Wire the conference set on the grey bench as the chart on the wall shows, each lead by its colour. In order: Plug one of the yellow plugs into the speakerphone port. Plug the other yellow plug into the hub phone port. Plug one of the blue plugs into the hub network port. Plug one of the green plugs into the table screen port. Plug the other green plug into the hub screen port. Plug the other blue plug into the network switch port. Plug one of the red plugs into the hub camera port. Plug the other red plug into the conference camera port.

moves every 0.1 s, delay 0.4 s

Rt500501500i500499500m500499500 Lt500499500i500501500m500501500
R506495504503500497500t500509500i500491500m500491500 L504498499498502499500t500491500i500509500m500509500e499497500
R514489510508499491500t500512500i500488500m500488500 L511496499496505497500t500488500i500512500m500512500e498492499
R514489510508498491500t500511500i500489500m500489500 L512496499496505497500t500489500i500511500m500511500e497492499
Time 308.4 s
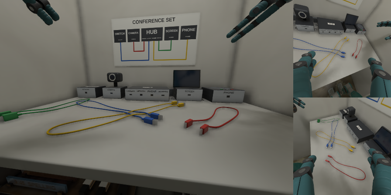C512 R566466326432566532543500590126t500425646i512574647m488574647e538409278 L463462301553565555584468457126t500575645i512426647m488426647e385483277 E498512

R507494505t500508499i500490499m500490499 Lt500492500i500511500m500511500
Rt500506500i500489500m500489500 Lt500493500i500511500m500511500
Rt500506500i500489500m500489500 L500500500t500494500i500511500m500511500
Rt500506500i500488500m500488500 Lt500494500i500511500m500511500
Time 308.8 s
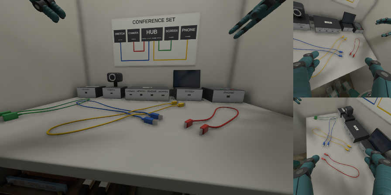C512 R569463328437569537542490590111t500435646i512563647m488563647e538408278 L466461301557566550581464454112t500565646i512436647m488436647e385481276 E498512

Rt500507500i500489500m500489500 Lt500494500i500511500m500511500
Rt500508500i500489500m500489500 L503499500499501499500t500493500i500511500m500511500
Rt500508500i500488500m500488500 L508497499497503497500t500492500i500511500m500511500e503497502
Rt500509500i500488500m500488500 L515493498494506495500t500491500i500512500m500512500e503493503
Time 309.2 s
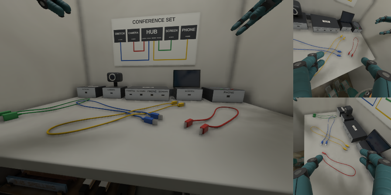C512 R570462329438569537541488590091t500443646i512551647m488551647e539408278 L466461301558566549581463454091t500557646i512449647m488449647e384480276 E498512

Rt500509500i500488500m500488500 L523489497490508492500t500491500i500512500m500512500e504490505
Rt500509500i500488500m500488500 L529483497487510489500t500491500i500512500m500512500e506487507
Rt500511500i500487500m500487500 L534477498484511486500t500490500i500513500m500513500e508485509
Rt500512500i500493500m500493500 L537470500481511483500t500489500i500511500m500511500e509483509
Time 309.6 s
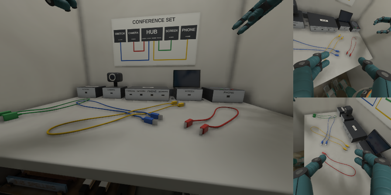C512 R570462329438569537541488590068t500452646i512537647m488537647e539408278 L469460300561566544578460452069t500548646i512462647m488462647e385480277 E498512

Rt500512500i500494500m500494500 L538462503478509480500t500488500i500506500m500506500e511480509
Rt500513500i500496500m500496500 L537453510476507477500t500487499i500504499m500504499e512478509
Rt500502499i500498499m500498499 L535447521474503475500e512477508
Rt500510497i500491497m500491497 L530441534473498473500t500491497i500508497m500508497e511475506
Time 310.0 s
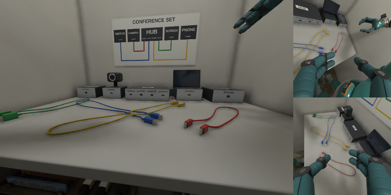C512 R570462329438569537541489590042t500464646i512523647m488523647e539408278 L483452299577560520562437453043t500537646i512476647m488476647e388474280 E498512

Rt500505500i500499500m500499500 L524437546473493472500t500496500i500501500m500501500e511473504
Rt500509498i500495499m500495499 L515438559473488472500t500494498i500504499m500504499e513473504
Rt500515495i500490497m500490497 L504439570475484472500t500486495i500509497m500509497e512473502
Rt500500501i500503501m500503501 L492443578477480472500t500499500i500500501m500500501e510473500
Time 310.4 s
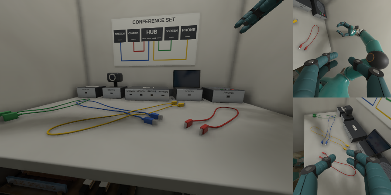C512 R570462329438569537541488590026t500475645i512518646m488518646e539408278 L499430304594534496532408479024t500523645i512482646m488482646e393464284 E498512

Re500501500 L479448581480477473500t500504503i500495502m500495502e509474498
L468453579483476475500e509476496
L460460571486476478500e507478495
L455466561488477480500t500501500e505480494
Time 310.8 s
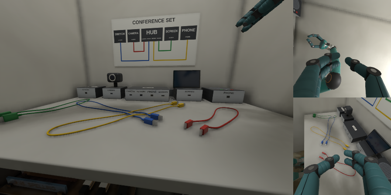C512 R570463329438569537541488590005t500488642i512510644m488510644e539408278 L504403331599494508492402518006t500513642i512489644m488489644e399452286 E498512

L454471550491479482500e504482494
L458478538493483486500
L466485527495486490500
L477490516497491493500
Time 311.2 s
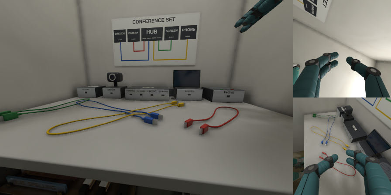C512 R570462329438569537541488590019t500482646i512518647m488518647e539408278 L490382364583467545451418530019t500519646i512483647m488483647e403441285 E498512

L488495508499495496500
hold
hold
hold
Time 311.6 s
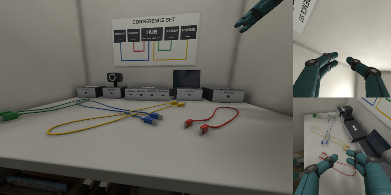C512 R570462329438569537541488590019t500481646i512518647m488518647e539408278 L473373379563458565431432524020t500519645i512482647m488482647e405435283 E498512

L500500500
L500500500499500500500
L502500502498500498500
L504502507497499495500
L508505513494498491500
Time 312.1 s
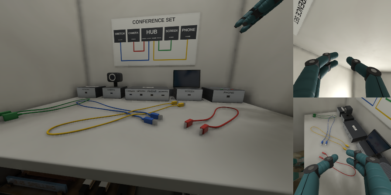C512 R570462329438569537541488590019t500481646i512518647m488518647e539408278 L471372381560457567428434522020t500519645i512482647m488482647e406435283 E498512

L510509518491496488500
L514515522488495486500
L516524526484494484500e522504512
L519534528480492483500e525508513
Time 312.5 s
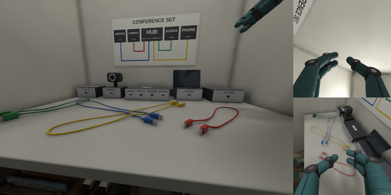C512 R570462329438569537541488590019t500481646i512518647m488518647e539408278 L472373382559457568426437523020t500519645i512482647m488482647e407434284 E498512

L522548529476490485500
L524559526473489486500
L527568519471489489500
L528576510470489492500
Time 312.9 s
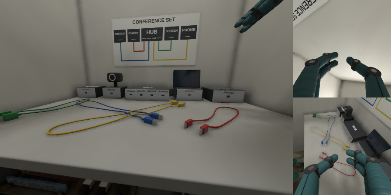C512 R570462329438569537541488590019t500481646i512518647m488518647e539408278 L477379392545459579413458527020t500519645i512482647m488482647e414435288 E498512

L529580501469490495500
L529580492469491498500
L526572485471492501500
L522563480474493502500
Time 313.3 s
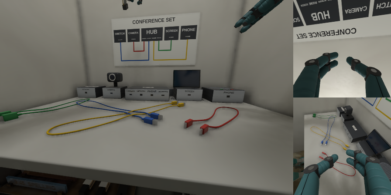C512 R570462329438569537541488590019t500481646i512518647m488518647e539408278 L487404403525486596404487524020t500519645i512482647m488482647e427437293 E498512

L517551479478495502500e519503502
L513540481483497503500e515501501
L508525487489498502500
L504515494494499501500
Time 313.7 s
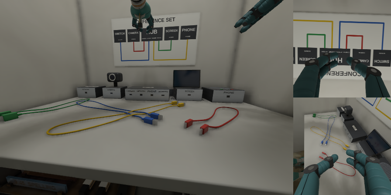C512 R570462329438569537541488590019t500481646i512518647m488518647e539408278 L499439401512529595401500512020t500519645i512482647m488482647e439441296 E498512

hold
L500499499499500500500
L500499499
hold
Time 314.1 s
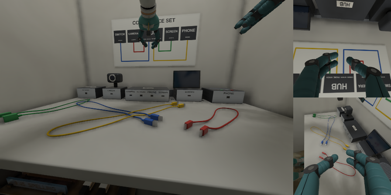C512 R570463329438569537541488590019t500481646i512518647m488518647e539409278 L504458393505552585400498507020t500519645i512482647m488482647e445443296 E498512

R501500500
R503497502502500498500
R509492505504499494500
R516485508507498489500
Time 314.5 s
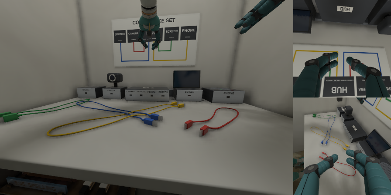C512 R570463329438569537541488590019t500481646i512518647m488518647e539408278 L504459392505554584400499507020t500519645i512482647m488482647e445443296 E498512

R523477511510497484500e500501499
R528469514513495480500e500501499
R532461515515494475500e500499498
R535450515516494470500e501496496
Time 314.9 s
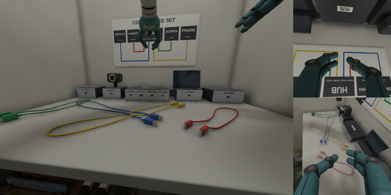C512 R572461330441571539540484590019t500481646i512518647m488518647e539408277 L505459392505554584400498507020t500519645i512482647m488482647e445443296 E498512

R536442513515493466500e500496496
R535432511515492462500e501496496
R532422509515491458500e500496496
R525416507514491455500e499497496
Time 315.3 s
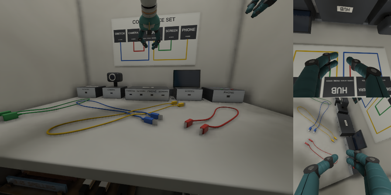C512 R584448336460577549525458587019t500481646i512518647m488518647e540407277 L504458393505554584400498507020t500519645i512482647m488482647e445443296 E498512

R516408504512491452500e499497495
R505405502510491450500e498497496
R494404502508491448500e498497496
R481405502507492447500e496497496
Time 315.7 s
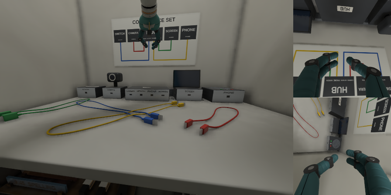C512 R600419341497577564484437576019t500481646i512518647m488518647e540406275 L504458393505554584400498507020t500519645i512482647m488482647e445443296 E498512

R469412504505492448500e497499497
R459420506502492450500e498499497
R453433508499494452500e498499498
R450447510498495455500e496500499
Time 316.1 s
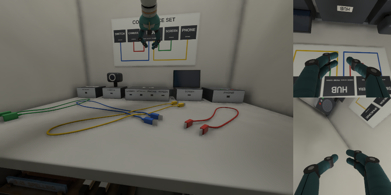C512 R604378342537553576433459562019t500481646i512518647m488518647e541404273 L505458392505554584400498507020t500519645i512482647m488482647e445443296 E498512

R451461513496496459500e496502500
R455471514496497464500e496501500
R460480514495498469500e497500500
R466488514495499475500e499501499
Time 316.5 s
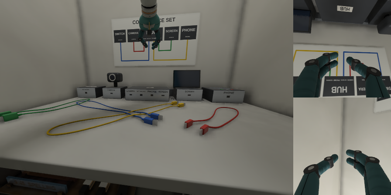C512 R588343344555516582417517553019t500481646i512518647m488518647e541402271 L504458392505554584400498507020t500519645i512482647m488482647e445443296 E498512

R475493511496500481500e498500500
R483497509497500486500e498502501
R490498506498499492500e499501500
R496500503499499497500e500501500
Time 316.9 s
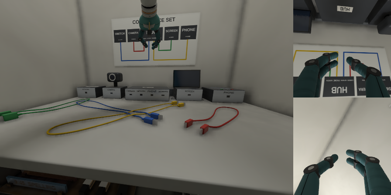C512 R569329350554493584437562546019t500481646i512518647m488518647e540402270 L504458393505554584400498507020t500519645i512482647m488482647e445443296 E498512

hold
R500500500
hold
hold
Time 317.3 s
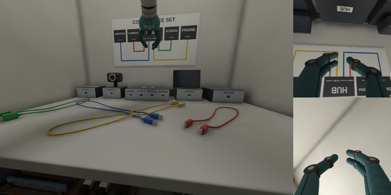C512 R561328354551486585452577542019t500481646i512518647m488518647e539402270 L504459393505554584400498507020t500519645i512482647m488482647e445443296 E498512

R501499500501500499500
R504497500502501498500
R508493499503502497500
R513487497505504496500
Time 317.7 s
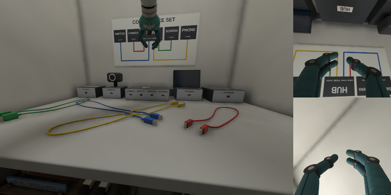C512 R560327354551485585452577542019t500481646i512518647m488518647e540402270 L505458393505554584400498507020t500519645i512482647m488482647e445443296 E498512

R517483496507505494500
R519479494508506491500
R521475493510507489500
R521472490511508486500e513506511
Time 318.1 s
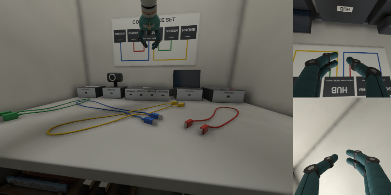C512 R562326354552482584455577545019t500481646i512518647m488518647e539403271 L504458393505554584400498507020t500519645i512482647m488482647e445443296 E498512

R519470487512509483500e514509514
R514468485513510480500e515509514
R508468483513510478500e515509513
R499469483512511474500e517510514
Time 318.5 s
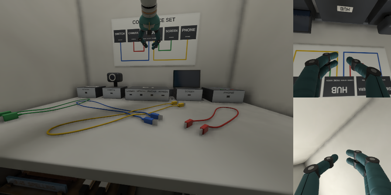C512 R570316351555466576469576557019t500481646i512518647m488518647e543403272 L504458393505554584400498507020t500519645i512482647m488482647e445443296 E498512

R490473485511512471500e518512514
R479478488510512469500e519513514
R468487494509512466500e520514514
R457496501507511463500e522515514
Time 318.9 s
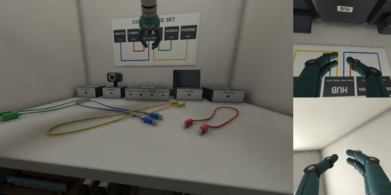C512 R576302345551438560499569573019t500481646i512518647m488518647e549406278 L504458393505554584400498507020t500519645i512482647m488482647e445443296 E498512

R448510511504511460500e523517514
R442522518502510458500e524517512
R439540530498509458500e524518512
R440556538496507458500e525518510
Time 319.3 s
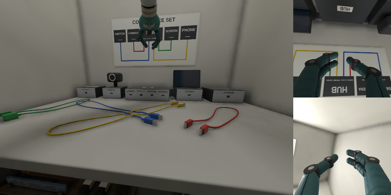C512 R567292339525412541540548578020t500481646i512518647m488518647e557411283 L505458393505554584400499507020t500519645i512482647m488482647e445443296 E498512

R444574546493506457500
R452588548490504457500
R462600549487503458500e523517505
R474610547485502460500e524516503
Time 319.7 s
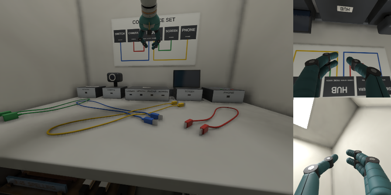C512 R542301347476411539570512570020t500481646i512518647m488518647e567418289 L504458392505554584400498507020t500519645i512482647m488482647e445443296 E498512

R486616542484500463500e523516502
R497619535482499465500e521515501
R507617527481498468500e519513499
R516611518481497472500e517513500
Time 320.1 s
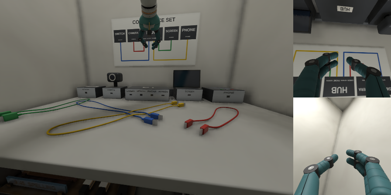C512 R519339368433447553571476566020t500481646i512518647m488518647e577427293 L504458393505554584400498507020t500519645i512482647m488482647e445443296 E498512

R522604510480497475500e515514500
R525595503481497478500e514511498
R525583497483497481500e513508497
R525570494484497484500e509507498
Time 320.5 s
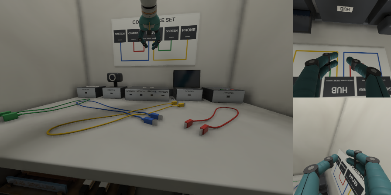C512 R517391384419501559554462575020t500481646i512518647m488518647e587434293 L504459393505554584400498507020t500519645i512482647m488482647e445443296 E498512

R522556492486498487500e507505498
R519546492489498490500e506505499
R515533493492498493500
R509520495494499496500
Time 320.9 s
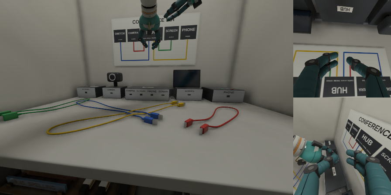C512 R528434386424542549539469587020t500481646i512518647m488518647e594439292 L504458393505554584400498507020t500519645i512482647m488482647e445443296 E498512

R504509498497500498500
R501502499
hold
hold
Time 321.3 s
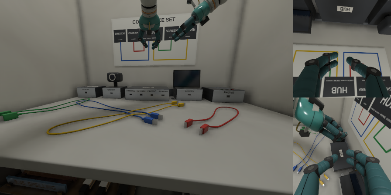C512 R536455382430561538532479592020t500481646i512518647m488518647e597442292 L504458393505554584400498507020t500519645i512482647m488482647e445443296 E498512

hold
B501502500
B505508500
B510516500
B514523500
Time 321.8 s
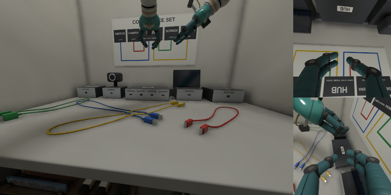C512 R537457381431563537532481593020t500481646i512518647m488518647e598442292 L504458393505554584400498507020t500519645i512482647m488482647e445443296 E498512

B517528500
B519531500
B520532500
B519531500
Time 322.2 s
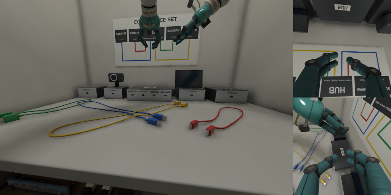C512 R537457381431563537532480593020t500481646i512518647m488518647e599442291 L505458392505554584400498507020t500519645i512482647m488482647e446443296 E498512

B517528500
B514523500
B510517500
B506509500
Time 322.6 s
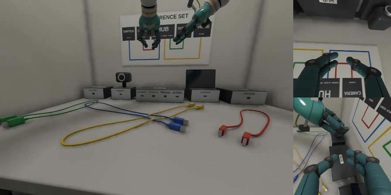C512 R537457381431563537532480593020t500481646i512518647m488518647e599442291 L504458393505554584400498507020t500519645i512482647m488482647e447443295 E498512

hold
hold
hold
L500500500
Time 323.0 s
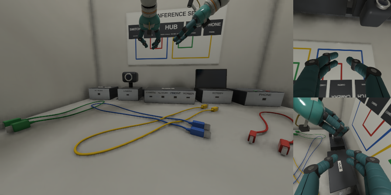C512 R537457381431563537532481593020t500481646i512518647m488518647e599442291 L504458393505554584400499507020t500519645i512482647m488482647e446443296 E498512

hold
hold
R500500500
hold
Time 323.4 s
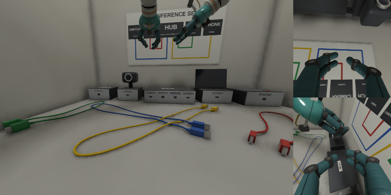C512 R537457381431563537532480593020t500481646i512518647m488518647e597442292 L505458393505554584400498507020t500519645i512482647m488482647e445443297 E498512

hold
E499500
E484500
E457500
E430500
E420500
